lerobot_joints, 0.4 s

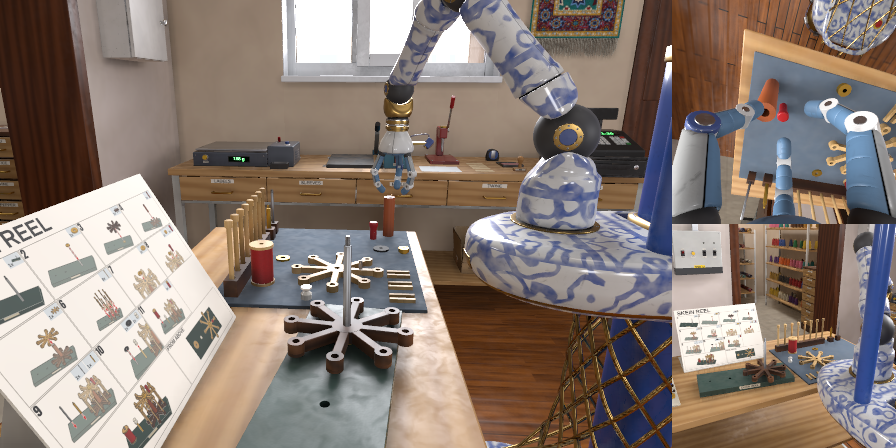R joints 17 33 -40 109 28 48 -146, 354 -326 151, 1 0 -100, 25 97 0, 50, tips 0 -33 147, 29 17 146, -28 17 147. Torso joints 583. Base. Camera 419 904 405, 7 -96 -28, -100 -7 0
{"j1.pos": 16.9, "j2.pos": 32.5, "j3.pos": -39.7, "j4.pos": 108.7, "j5.pos": 27.6, "j6.pos": 48.2, "j7.pos": -146.4, "grip.pos": 35, "thumb_x.pos": 0.0, "thumb_y.pos": -33.1, "thumb_z.pos": 146.6, "index_x.pos": 28.8, "index_y.pos": 16.7, "index_z.pos": 146.4, "middle_x.pos": -28.3, "middle_y.pos": 16.5, "middle_z.pos": 146.6, "t1.pos": 583.5, "forward.pos": 0.0, "left.pos": 0.0, "turn_left.pos": 0.0}

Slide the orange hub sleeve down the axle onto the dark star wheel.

{"j1.pos": 19.5, "j2.pos": 35.4, "j3.pos": -38.8, "j4.pos": 103.5, "j5.pos": 28.2, "j6.pos": 50.3, "j7.pos": -146.0, "grip.pos": 35, "thumb_x.pos": 0.0, "thumb_y.pos": -33.2, "thumb_z.pos": 146.2, "index_x.pos": 29.0, "index_y.pos": 17.0, "index_z.pos": 146.4, "middle_x.pos": -28.7, "middle_y.pos": 16.6, "middle_z.pos": 146.7, "t1.pos": 583.5, "forward.pos": 0.1, "left.pos": 0.0, "turn_left.pos": 0.0}
